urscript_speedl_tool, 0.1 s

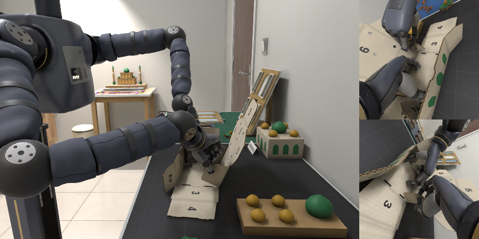R 91 322 689, 46 88 7, 14 -15 98, 0, tips 16 37 106, 19 50 108, 6 46 62, -10 44 55, -22 42 51. L 58 361 788, 1 100 0, -60 1 80, 74, tips 14 0 124, 23 -90 125, 6 -88 125, -10 -41 65, -21 -40 58. Base. Camera 378, 0 24 97, 100 2 0

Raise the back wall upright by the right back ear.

speedl(in_tool([0.046, -0.002, 0.000, -0.05, -0.08, -0.04]), a=5) # right
rq_move(254) # right
set_thumb([0.000, 0.000, 0.000]) # right
set_index([0.000, 0.000, 0.000]) # right
set_middle([0.000, 0.000, 0.000]) # right
set_ring([0.000, 0.000, 0.000]) # right
set_little([0.000, 0.000, 0.000]) # right
speedl(in_tool([0.000, 0.000, 0.000, 0.00, 0.00, 0.00]), a=5) # left
rq_move(72) # left
set_thumb([0.009, -0.032, -0.006]) # left
set_index([-0.001, 0.010, -0.003]) # left
set_middle([-0.001, 0.008, -0.011]) # left
set_ring([0.000, 0.000, -0.012]) # left
set_little([0.000, 0.000, 0.000]) # left
set_base([0.000, 0.000, 0.00])
